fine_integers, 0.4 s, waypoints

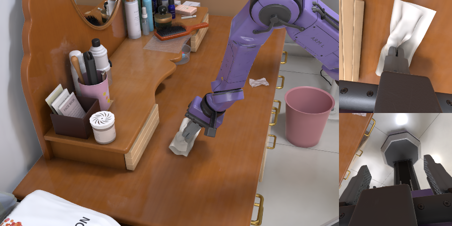R 424 6 1132, 0 0 -100, 0 -100 0, 94. L 386 518 797, 43 34 -84, -54 -65 -54, 2. Camera -428 962 1570, 72 -34 -60, -46 -88 -5
42408,649,113167,-31410,-6,16,9400,38645,51779,79749,-24424,9344,-4015,174

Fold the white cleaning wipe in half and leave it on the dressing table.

42359,683,113212,-31410,-5,5,9400,38276,51522,79149,-24084,9125,-4115,57
